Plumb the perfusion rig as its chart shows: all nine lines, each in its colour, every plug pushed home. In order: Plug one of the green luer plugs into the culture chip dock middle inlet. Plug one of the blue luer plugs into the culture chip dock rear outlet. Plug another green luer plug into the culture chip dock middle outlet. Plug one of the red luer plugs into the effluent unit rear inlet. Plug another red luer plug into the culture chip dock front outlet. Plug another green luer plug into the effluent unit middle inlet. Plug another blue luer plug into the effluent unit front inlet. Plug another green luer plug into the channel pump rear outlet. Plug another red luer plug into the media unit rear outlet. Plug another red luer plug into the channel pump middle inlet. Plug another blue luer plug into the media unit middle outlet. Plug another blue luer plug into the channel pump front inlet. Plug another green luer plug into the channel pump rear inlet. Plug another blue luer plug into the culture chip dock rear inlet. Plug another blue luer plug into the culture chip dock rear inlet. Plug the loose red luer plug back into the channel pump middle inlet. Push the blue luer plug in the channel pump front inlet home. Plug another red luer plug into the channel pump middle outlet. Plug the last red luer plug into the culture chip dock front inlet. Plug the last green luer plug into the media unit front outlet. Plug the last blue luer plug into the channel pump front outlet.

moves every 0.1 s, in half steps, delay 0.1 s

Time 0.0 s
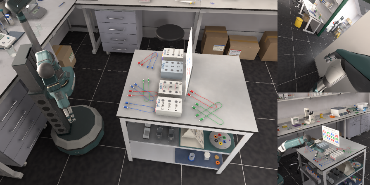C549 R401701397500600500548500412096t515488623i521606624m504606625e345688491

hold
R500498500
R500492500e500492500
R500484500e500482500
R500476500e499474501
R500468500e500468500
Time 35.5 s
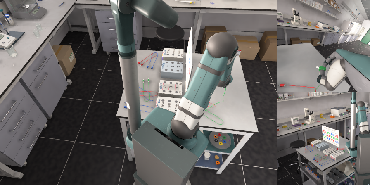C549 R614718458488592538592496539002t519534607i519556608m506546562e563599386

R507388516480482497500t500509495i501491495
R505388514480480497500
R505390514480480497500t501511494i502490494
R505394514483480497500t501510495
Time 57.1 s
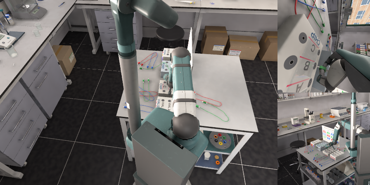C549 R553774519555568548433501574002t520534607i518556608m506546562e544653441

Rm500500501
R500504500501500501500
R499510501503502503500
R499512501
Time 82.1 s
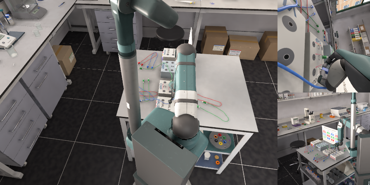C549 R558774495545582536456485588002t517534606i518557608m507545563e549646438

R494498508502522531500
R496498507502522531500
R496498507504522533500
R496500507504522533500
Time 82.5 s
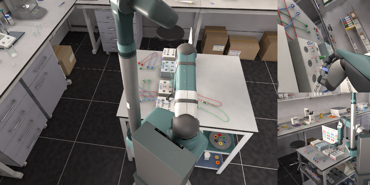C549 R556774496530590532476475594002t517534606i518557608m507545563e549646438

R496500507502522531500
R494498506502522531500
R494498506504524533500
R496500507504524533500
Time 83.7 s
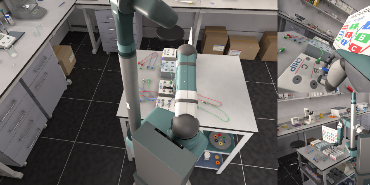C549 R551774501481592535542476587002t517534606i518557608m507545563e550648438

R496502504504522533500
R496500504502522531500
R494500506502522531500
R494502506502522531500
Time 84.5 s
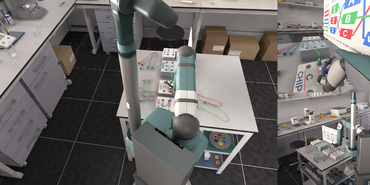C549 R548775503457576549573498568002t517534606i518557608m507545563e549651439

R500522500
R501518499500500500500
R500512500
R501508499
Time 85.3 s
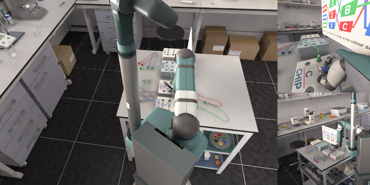C549 R548780503456575550574500567002t518534606i518557608m507545563e550656441

Rt501509495i502491495
Rt499500500i500499500
Rt500498500i500502500
Rt500495502i499504500
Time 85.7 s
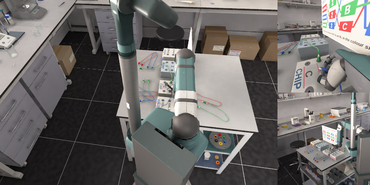C549 R548780503456575550574500567002t517534606i519557609m507545563e550656441

Rt500496500
hold
Ri500501500
Ri500501500
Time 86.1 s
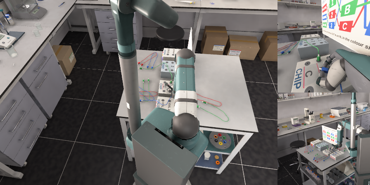C549 R548780503456575550574500567008t518530607i518560608m507545563e550656441

R504500496t500501500
R510500487500502500500
R510498485t500501500
Rt500501500
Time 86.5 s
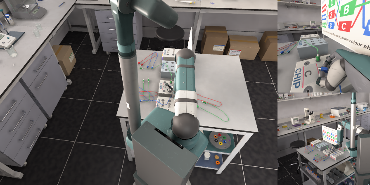C549 R549780502456575550575500566008t518530607i518561608m507545563e550656441

R501500499i500502500m500499503
Rt500505500i501494500m500498511
Rt500505500i501494500
hold
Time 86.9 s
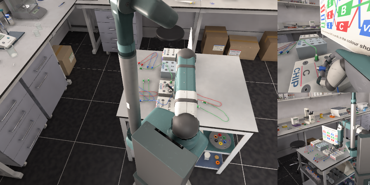C549 R549780501456575550575500566005t518532607i518561608m507543567e551656441

Rt500502499i500496498
Rt501508495i501490494m500501498
Rt502515491i503485490m500500497
Rt503517490i504483489m500500497
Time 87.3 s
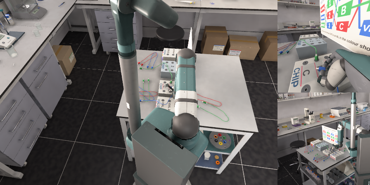C549 R549780501456575550575500566001t517534607i518557609m507543573e551656441

Rt502517490m500500497
Rm500500497
Rm500500497
Rm500500497
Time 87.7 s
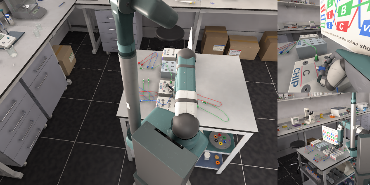C549 R549780501456575550575500566001t518534607i518557608m507543568e551656441

R500498500
R500492500m500500497
R500484500500498497500
R501474499500492489500
R501468499499486479500m500501498
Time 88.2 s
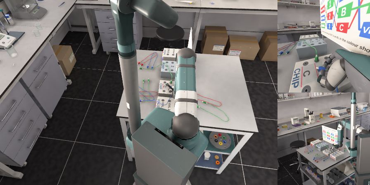C549 R549778501457575550575499566001t518534607i518557608m507543565e551654440

R500470500499480473500
R499474501498478469500
R499476501498476469500
R500478500498476469500
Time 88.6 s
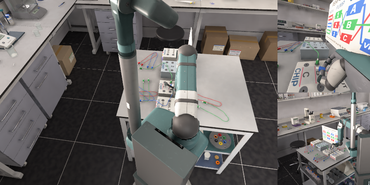C549 R550772501465583544564487576001t518534607i518557608m507544563e550648438

R500480497498476469500
R500480497499476467500
R500478497499476467500
R500480497498478469500
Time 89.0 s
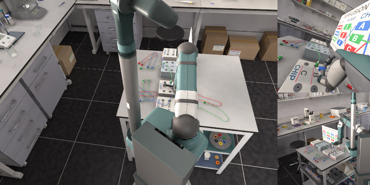C549 R551768500478590538546475585001t518534607i518557608m507544563e550643436

R501480496498478469500
R504480496499478467500
R506482494499478467500
R506484494499478467500
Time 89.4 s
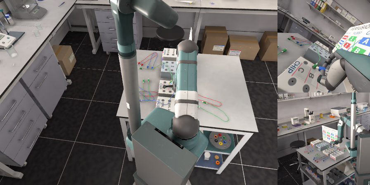C549 R552764499494594535525468591001t518534607i518557608m507544563e549639434

R507486493498478469500
R509488492498478466500
R511492489498480466500
R513498487499480467500
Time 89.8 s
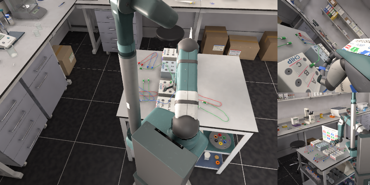C549 R554761498511593534502466594001t518534607i518557608m507544563e549636433

R511502489499480467500
R511506489498480466500
R509510489498480466500
R509514489498480466500
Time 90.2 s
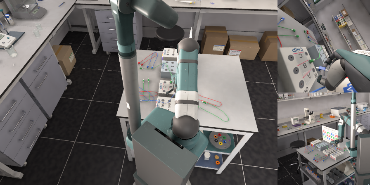C549 R557761496528589536480469593001t518534607i518557608m507544563e549636433

R509518492498480466500
R507520493498480466500
R503520494498480466500
R501522496499480467500
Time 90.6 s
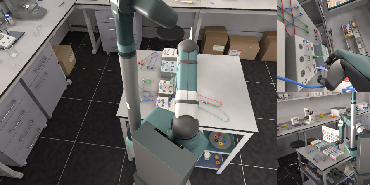C549 R559764494544580540460478589001t518534607i518557608m507544563e549639435

R501524496499482470500
R501526496497484475500
R501522496499490482500
R501518499499494490500
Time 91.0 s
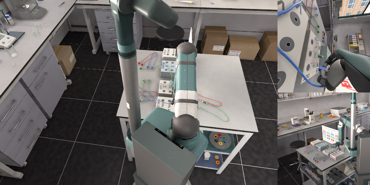C549 R560769493554570546444489582001t518534607i518557608m507544563e549644437

hold
R500502500
hold
hold
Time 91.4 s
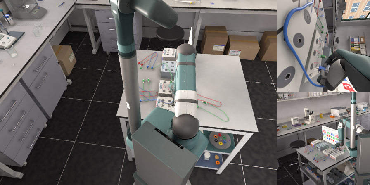C549 R560771493556568547442492581001t518534607i518557608m507544563e549647438

R500506500503500500500
R500514503
R500518503
R500518503501500501500
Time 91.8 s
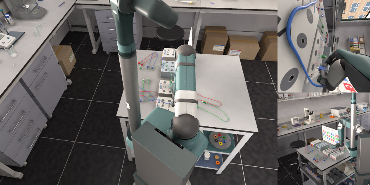C549 R560773494556568548442491581001t518534607i518557608m507544563e549649439

R500514500
R500510500
hold
R500504500
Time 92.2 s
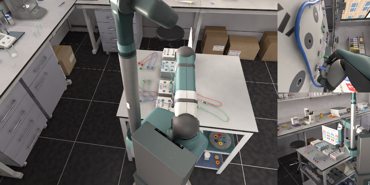C549 R560775494556567548442490581001t518534607i518557608m507544563e549652440

R500506500
R500506497
R499506493
R499508493
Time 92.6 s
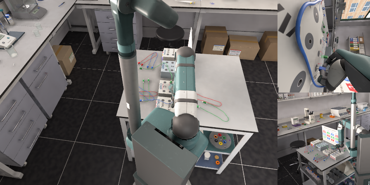C549 R560776494556567548442490581001t517535607i518557609m507544563e549652440

R499508493
R499508493
R499510493500498497500
R500510497503496494500
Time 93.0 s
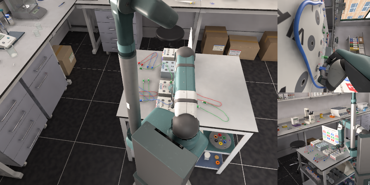C549 R560776493556567549442490581001t517535607i518557609m507544563e549652440

R501510499
hold
R501506499
R501506499500500500500
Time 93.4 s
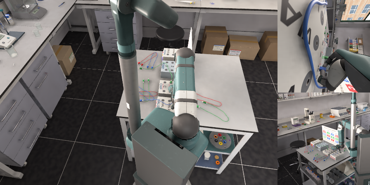C549 R560776493557565550440490580001t517535607i518557609m507544563e549654440

hold
hold
R501510499
R501514499
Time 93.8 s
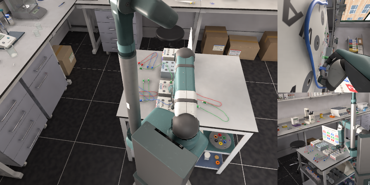C549 R560777493557565551441490580001t517535607i518557609m507544563e549654440

R503516497
R501518496
R501520496
R501518496
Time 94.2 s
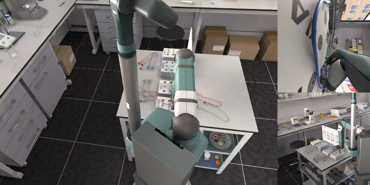C549 R560778493557565551441490580001t516535606i518557609m507544563e549655441

R503514494
R503512494
R501506496
R500502497
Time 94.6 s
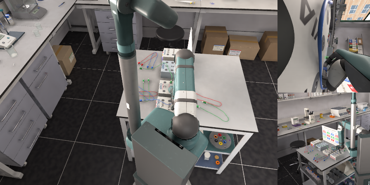C549 R560779493557565551441490580001t515536606i518558609m507544563e549656441

R500500497
hold
hold
R501506499
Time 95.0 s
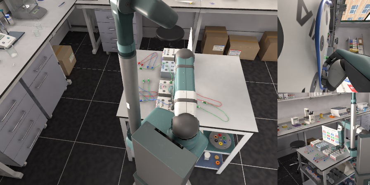C549 R560779493557565550441490580001t516535606i518558609m507544563e549656441

R501508499
R503512497
R503516497
R501518496
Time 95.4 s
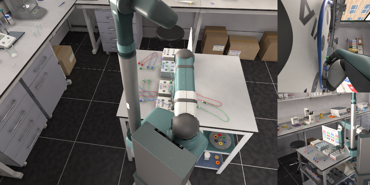C549 R560779493557565551441490580001t515536605i518558609m507544563e549656441

R503518494
hold
hold
R501510499
R501504499
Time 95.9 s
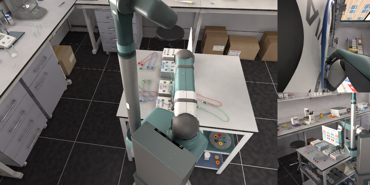C549 R560779493557565551441489580000t514536605i518558609m507544563e549657441

hold
R501504499
hold
hold
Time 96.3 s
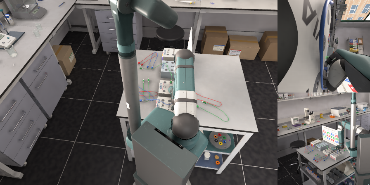C549 R560779493557565550441490580000t515536605i518558609m507544563e549657441

R500500500
hold
hold
hold
R500500500
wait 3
Rm500501500
R501504499t504510495i503488492m500500503
Rt503500499i501499496m500499506
